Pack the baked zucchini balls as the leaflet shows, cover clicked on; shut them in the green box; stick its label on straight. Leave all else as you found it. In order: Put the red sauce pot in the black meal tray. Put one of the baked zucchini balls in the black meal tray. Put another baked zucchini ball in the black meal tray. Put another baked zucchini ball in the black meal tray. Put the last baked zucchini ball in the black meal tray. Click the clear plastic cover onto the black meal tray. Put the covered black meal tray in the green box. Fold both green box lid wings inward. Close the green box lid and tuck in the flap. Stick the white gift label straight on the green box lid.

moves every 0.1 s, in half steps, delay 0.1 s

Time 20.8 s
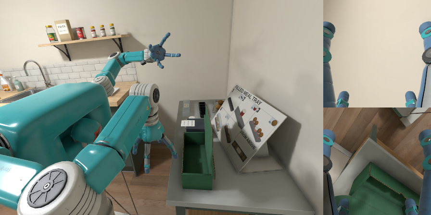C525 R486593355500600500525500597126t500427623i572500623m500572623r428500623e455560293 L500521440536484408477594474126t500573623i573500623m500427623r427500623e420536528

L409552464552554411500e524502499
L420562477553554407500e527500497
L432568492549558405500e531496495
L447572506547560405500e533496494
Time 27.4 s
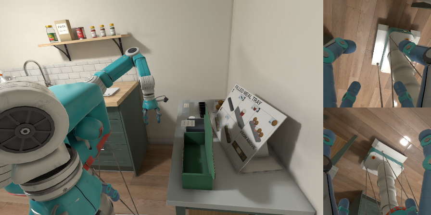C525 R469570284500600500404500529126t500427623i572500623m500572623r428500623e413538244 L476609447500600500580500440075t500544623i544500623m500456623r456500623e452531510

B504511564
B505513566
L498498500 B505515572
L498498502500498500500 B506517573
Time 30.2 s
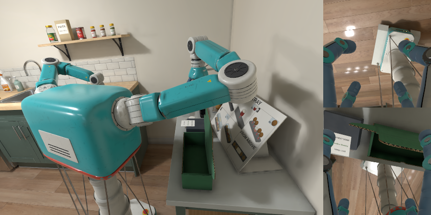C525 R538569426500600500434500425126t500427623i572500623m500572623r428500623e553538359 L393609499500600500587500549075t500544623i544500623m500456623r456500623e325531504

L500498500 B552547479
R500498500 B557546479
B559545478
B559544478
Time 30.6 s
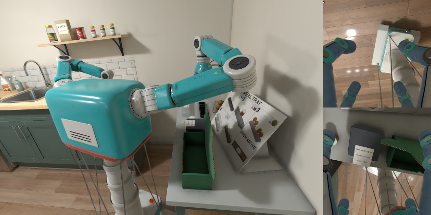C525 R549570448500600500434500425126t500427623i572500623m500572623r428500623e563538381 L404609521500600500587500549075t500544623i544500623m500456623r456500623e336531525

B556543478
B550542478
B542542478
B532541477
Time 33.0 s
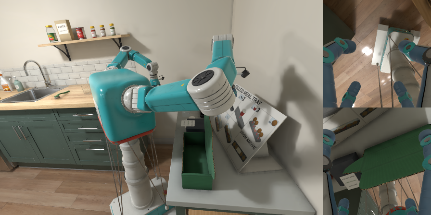C525 R554570403500600500402500479126t500427623i572500623m500572623r428500623e525538340 L480610548500600500599500487075t500544623i544500623m500456623r456500623e428531592

R502498500 L502498500 B505509413
B505507412
B506504416
L498498500 B507501419
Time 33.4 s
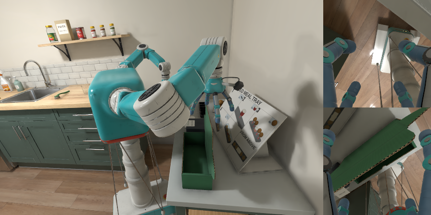C525 R538570377500600500400500504126t500427623i572500623m500572623r428500623e494538324 L502610536500600500593500463075t500544623i544500623m500456623r456500623e463531591

B508499418
B508498420
B507496425
B506493432
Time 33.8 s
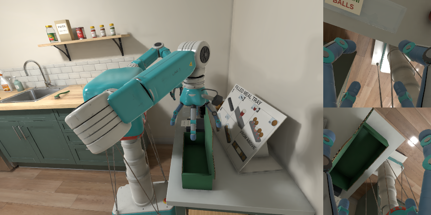C525 R519570357500600500404500527126t500427623i572500623m500572623r428500623e464538316 L521610520500600500582500443075t500544623i544500623m500456623r456500623e495531583

R500498500 B506491439
B505489447
B503487455
B502485461
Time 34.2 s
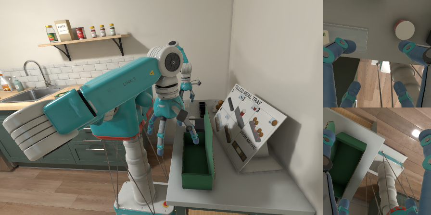C525 R500570344500600500411500546126t500427623i572500623m500572623r428500623e438538315 L534610504500600500569500428075t500544623i544500623m500456623r456500623e522531571

B502484466
R502498500 B502483470
R502498500 B502482475
L498498502 B501481481
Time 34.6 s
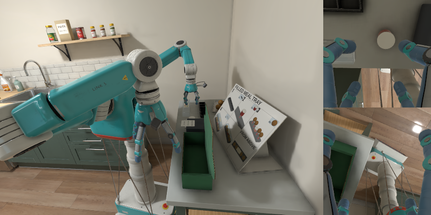C525 R489570339500600500416500555126t500427623i572500623m500572623r428500623e424538316 L540610494500600500561500421075t500544623i544500623m500456623r456500623e534531562

B501480487
hold
hold
R500498500500498500500
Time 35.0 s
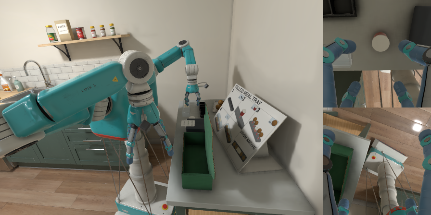C525 R485570338500600500418500558126t500427623i572500623m500572623r428500623e419538317 L541610491500600500558500419075t500544623i544500623m500456623r456500623e537531559

hold
hold
hold
hold
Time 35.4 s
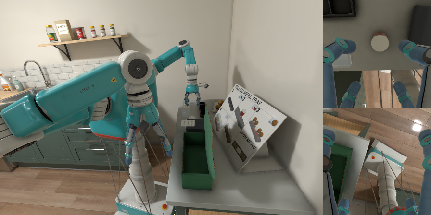C525 R484570338500600500418500557126t500427623i572500623m500572623r428500623e419538318 L540610491500600500558500418075t500544623i544500623m500456623r456500623e538531559

L498502500 B500500500
L492524499500496500500
L484544500500492500500
R504498500 L492546501500492500500
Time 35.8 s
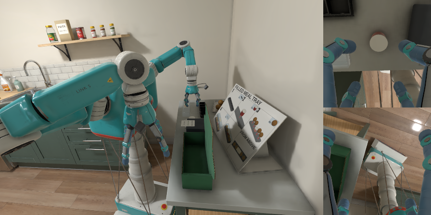C525 R482570338500600500419500558126t500427623i572500623m500572623r428500623e416538318 L539612491500600500558500419075t500544623i544500623m500456623r456500623e539532558

R510500501 L498532504500494500500
R502498502500498500500 L496512504
hold
R494496499
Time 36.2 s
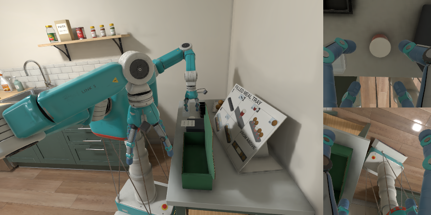C525 R485570339500600500418500557126t500427623i572500623m500572623r428500623e419538318 L539620491500600500562500422075t500544623i544500623m500456623r456500623e541535557

R496498498500502500500 L500498498500502500500
L500498498
R496496502
R494496501 L498498500
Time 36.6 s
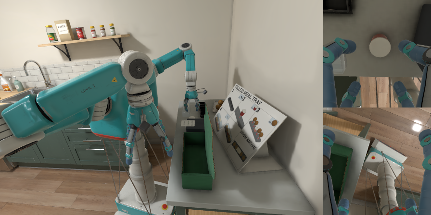C525 R485570338500600500418500557126t500427623i572500623m500572623r428500623e419538317 L539620491500600500562500421075t500544623i544500623m500456623r456500623e541536557

hold
L500514498t500495500i495500500m500505500r505500500
L499540494
L499558494t500495500i495500500m500505500r505500500
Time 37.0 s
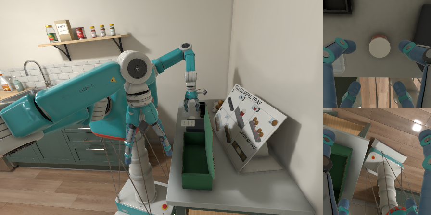C525 R484570338500600500418500557126t500427623i572500623m500572623r428500623e418538318 L539621491500600500562500421074t500544623i543500623m500457623r457500623e541536556

L498560496t500495500i495500500m500505500r505500500e519532478
L498550498t500495500i495500500m500505500r505500500e514526481
L498538498t500495500i495500500m500505500r505500500
L498528500t500495500i495500500m500505500r505500500
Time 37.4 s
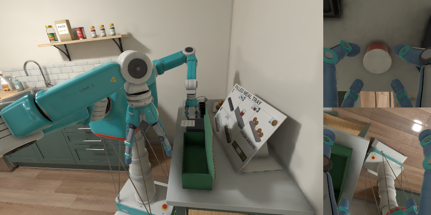C525 R484570338500600500418500557126t500427623i572500623m500572623r428500623e418538318 L539634490500600500562500421061t500537623i537500623m500463623r463500623e545543552

L498520502t500495500i495500500m500505500r505500500
L498512502t500495500i495500500m500505500r505500500
L498504500t500495500i495500500m500505500r505500500
Lt500495500i495500500m500505500r505500500
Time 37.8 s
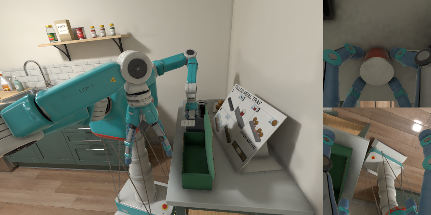C525 R484570338500600500418500557126t500427623i572500623m500572623r428500623e419538318 L539639490500600500562500421049t500531623i532500623m500468623r469500623e546547551

Lt500495500i495500500m500505500r505500500
Lt500495500i495500500m500505500r505500500
Lt500495500i495500500m500505500r505500500
Lt500501500i499500500m500501500r502500500
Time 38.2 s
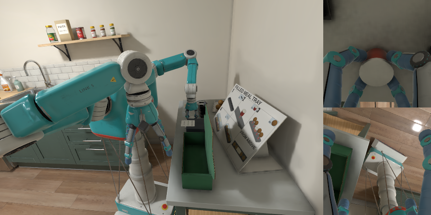C525 R484570338500600500418500557126t500427623i572500623m500572623r428500623e419538318 L539639489500600500562500421038t500525623i526500623m500473624r474500623e546547550

Lt500497499i494500498m500506498r505500498
Lt500493497i489500496m500511496r510500496
Lt500489496i485500494m500515494r514500494
Lt500490496i486500494
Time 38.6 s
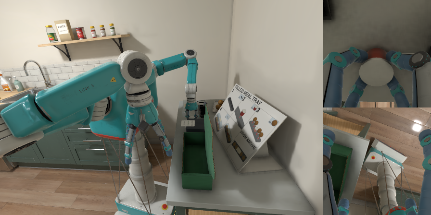C525 R484570338500600500418500557126t500427623i572500623m500572623r428500623e419538318 L539639489500600500562500421037t500524623i525500623m500475623r475500623e546547550

L500484502
L500462502
L505442509i487500495
L516430522
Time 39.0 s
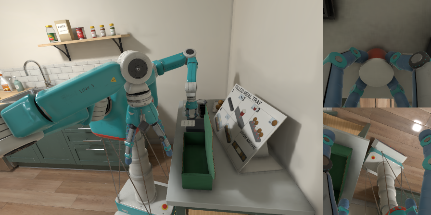C525 R484570338500600500418500557126t500427623i572500623m500572623r428500623e419538318 L539636490500600500562500421035t500524623i524500623m500475623r476500623e545545552

L532428542
L549430564e448462573
L561438583e439470576
L568452592
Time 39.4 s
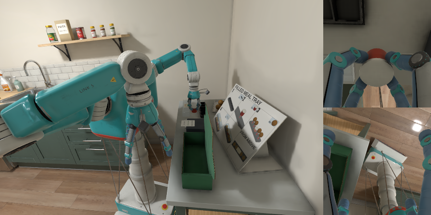C525 R484570338500600500418500557126t500427623i572500623m500572623r428500623e419538318 L546621499500600500562500421035t500524623i524500623m500475623r476500623e537536564

L570468594
L570482592
L563492584
L551500568
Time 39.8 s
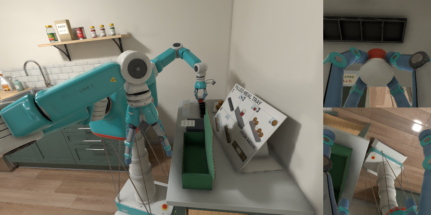C525 R484570338500600500418500557126t500427623i572500623m500572623r428500623e418538318 L561613519500600500562500422035t500524623i524500623m500475623r476500623e525535577

L535506548
L521506530
L510502515
hold
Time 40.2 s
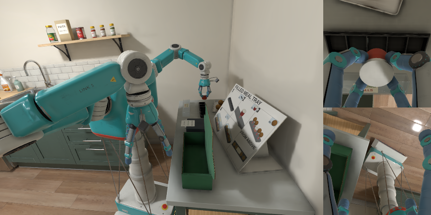C525 R484570338500600500418500557126t500427623i572500623m500572623r428500623e418538318 L570615530500600500562500421035t500524623i524500623m500475623r476500623e522537580

L500498500
hold
hold
L490526497
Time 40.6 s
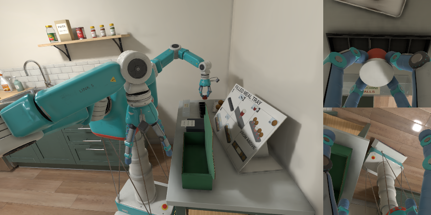C525 R484570338500600500418500557126t500427623i572500623m500572623r428500623e418538318 L570615531500600500562500421035t500524623i524500623m500475623r476500623e523537580

L480554496500502500500e511508493
L482564496500504500500
L488558497
L490548499
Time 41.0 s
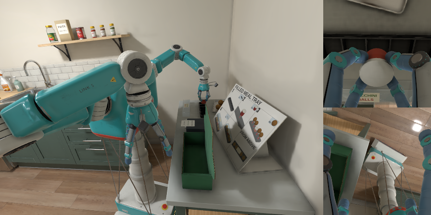C525 R484570338500600500418500557126t500427623i572500623m500572623r428500623e418538318 L568625530500600500561500421035t500524623i524500623m500475623r476500623e525538579

L496538500
L498532500
L500528502
L500520502
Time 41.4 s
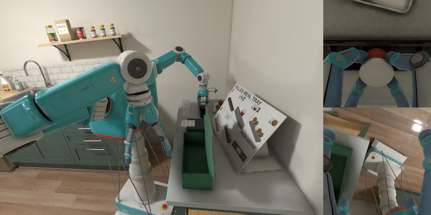C525 R484570338500600500418500557126t500427623i572500623m500572623r428500623e418538318 L567634530500600500561500420035t500524623i524500623m500475623r476500623e528542577

L498510500
L498502500
hold
hold
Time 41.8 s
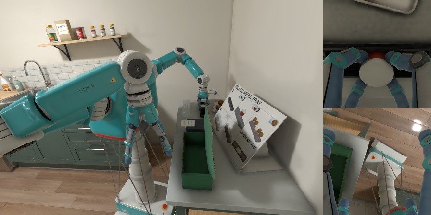C525 R484570338500600500418500557126t500427623i572500623m500572623r428500623e418538318 L567638530500600500561500420035t500524623i524500623m500475623r476500623e529543577

hold
Lt500493497i490500496m500510496r509500496
Lt500498499i497500499m500504499r503500499
Lt500501500i501500500m500499500r499500500
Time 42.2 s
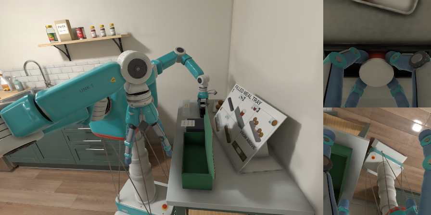C525 R484570338500600500418500557126t500427623i572500623m500572623r428500623e418538318 L567638530500600500561500420035t500524623i525500623m500475623r476500623e529543577

L498494500t500502500i502500500m500498500r498500500
L498474500t500503500i503500500m500497500r497500500
L502454502t500504500i504500500m500496500r496500500
L513446508t500512500i511500500m500489500r488500500
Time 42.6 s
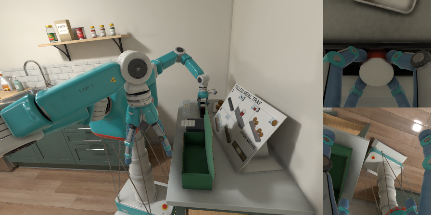C525 R484570338500600500418500557126t500427623i572500623m500572623r428500623e418538318 L567636530500600500561500420040t500526623i527500623m500473623r473500623e528543577

L528446517t500511500i511500500m500489500
L557450531r491500500
L580456543t500504500
L595462551e523498476
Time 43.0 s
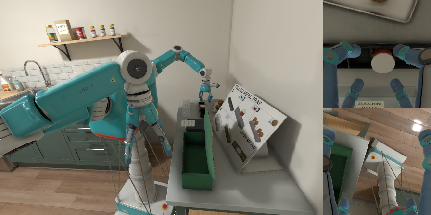C525 R484570338500600500418500557126t500427623i572500623m500572623r428500623e418538318 L574624534500600500561500420062t500538623i537500623m500462624r463500623e526540579

L602470556
L597478551502502498500
L583490546
L566502538
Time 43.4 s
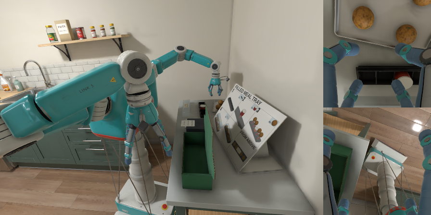C525 R484570338500600500418500557126t500427623i572500623m500572623r428500623e418538318 L595618545500600500560500420065t500539623i539500623m500461623r461500623e532541572

L549514530
L526510515
L508502505
hold
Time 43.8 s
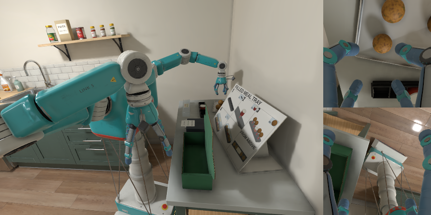C525 R484570338500600500418500557126t500427623i572500623m500572623r428500623e418538318 L606620551500600500560500420065t500539623i539500623m500461623r461500623e538546566

hold
hold
L500496500
L498512496t500495500i495500500m500505500r505500500
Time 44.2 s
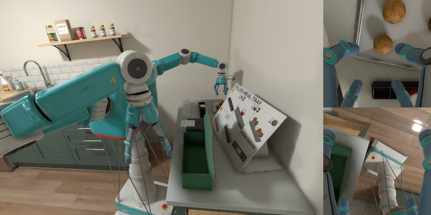C525 R484570338500600500418500557126t500427623i572500623m500572623r428500623e418538318 L606620551500600500560500420065t500539623i539500623m500461623r461500623e538546566

L499540490
L497558488t500495500i495500500m500506500r505500500
L497560488t500495500i495500500m500506500r505500500
L499552492t500495500i494500500m500506500r505500500
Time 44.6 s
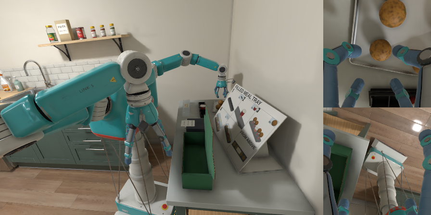C525 R484570338500600500418500557126t500427623i572500623m500572623r428500623e419538318 L606628549500600500560500420057t500535623i535500623m500465624r465500623e540550565

L498542496t500495500i495500500m500506500r505500500
L498530500t500495500i494500500m500506500r505500500
L498522502t500495500i494500500m500506500r505500500
L500512502t500495500i494500500m500506500r505500500
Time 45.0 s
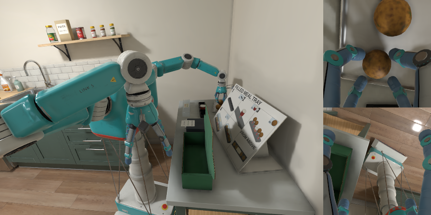C525 R484570338500600500418500557126t500427623i572500623m500572623r428500623e419538318 L606638548500600500560500420044t500529623i529500623m500472624r471500623e541555563

Lt500495500i494500500m500506500r505500500
L498500500t500500499i499500500m500501500r505500500
Lt500497499i496500498m500505498r503500499
Lt500494498i490500496m500510496r508500497
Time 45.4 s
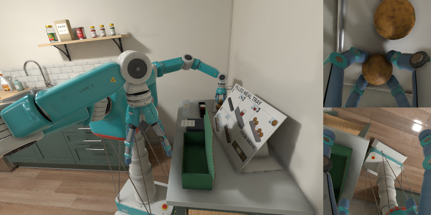C525 R484570338500600500418500557126t500427623i572500623m500572623r428500623e418538318 L606640548500600500560500420037t500525624i525500624m500475624r475500624e542556562

Lt500493498m500511496
hold
Lm500509497
hold
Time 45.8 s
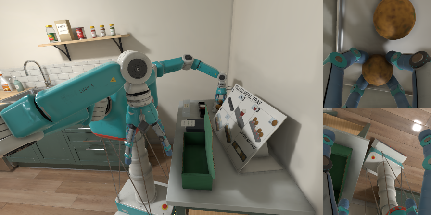C525 R484570338500600500418500557126t500427623i572500623m500572623r428500623e418538318 L606640548500600500560500420034t500524623i524500623m500477623r475500623e542556562

L498484500
L498462502
L483444504
L461440504e468446537
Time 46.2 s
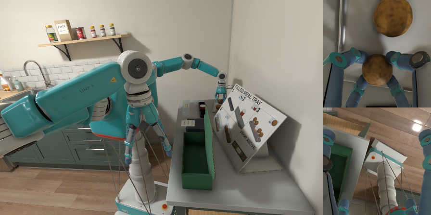C525 R484570338500600500418500557126t500427623i572500623m500572623r428500623e419538318 L606637548500600501560500420034t500524623i524500623m500477623r475500623e541554563

L435440509
L410440514
L400446515498498502500
L404454513
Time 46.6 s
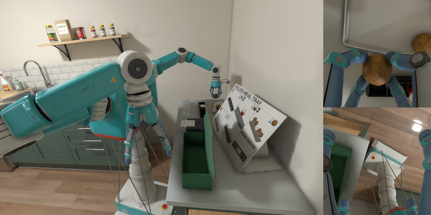C525 R484570338500600500418500557126t500427623i572500623m500572623r428500623e419538318 L593624550501600501560500420034t500524623i524500623m500477623r475500623e530543575

L420462511
R500498500 L439468509
L459478505
L482490502
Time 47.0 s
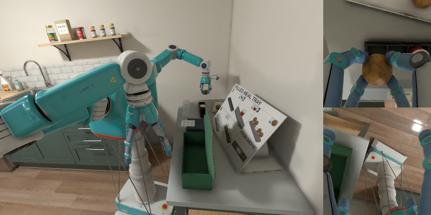C525 R484570338500600500418500557126t500427623i572500623m500572623r428500623e419538318 L575616552500600500561500420034t500524623i524500623m500477623r475500623e515538586

hold
L500498500
hold
hold
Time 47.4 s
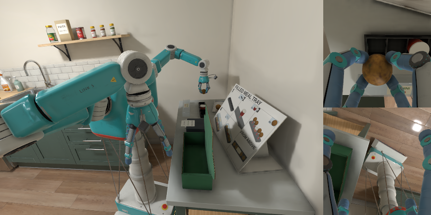C525 R484570338500600500418500557126t500427623i572500623m500572623r428500623e419538318 L573615553500600500561500420034t500524623i524500623m500477623r475500623e513538587

hold
L500498502
hold
hold
